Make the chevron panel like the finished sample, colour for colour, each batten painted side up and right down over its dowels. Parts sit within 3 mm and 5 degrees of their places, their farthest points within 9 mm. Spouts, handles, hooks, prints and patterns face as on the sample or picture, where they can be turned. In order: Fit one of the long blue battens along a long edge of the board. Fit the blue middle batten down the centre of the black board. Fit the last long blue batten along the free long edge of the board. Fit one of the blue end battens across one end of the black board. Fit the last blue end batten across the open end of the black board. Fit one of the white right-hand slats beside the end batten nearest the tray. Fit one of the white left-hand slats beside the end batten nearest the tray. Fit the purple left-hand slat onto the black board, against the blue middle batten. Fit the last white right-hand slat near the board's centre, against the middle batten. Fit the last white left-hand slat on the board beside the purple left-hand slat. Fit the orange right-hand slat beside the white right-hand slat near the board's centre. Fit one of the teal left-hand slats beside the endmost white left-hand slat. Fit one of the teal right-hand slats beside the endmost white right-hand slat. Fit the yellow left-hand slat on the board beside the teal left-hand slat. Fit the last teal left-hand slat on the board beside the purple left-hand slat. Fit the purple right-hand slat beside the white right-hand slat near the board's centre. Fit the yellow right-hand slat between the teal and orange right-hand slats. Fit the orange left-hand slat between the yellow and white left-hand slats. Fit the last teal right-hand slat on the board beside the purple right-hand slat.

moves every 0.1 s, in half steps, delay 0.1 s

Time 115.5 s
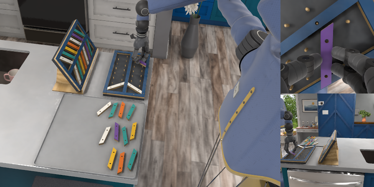C543 R518793647500600500569500572014t500480677i515516678m485517678e621672655

R497508499
R501506497
R502504496
R502504496
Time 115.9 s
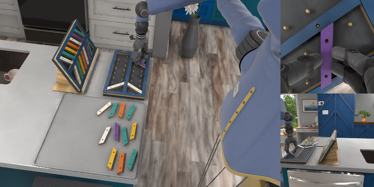C543 R517795648499600501569500573014t500480677i515516678m485517678e620672655

R502508496
R501510497
R501506497
hold
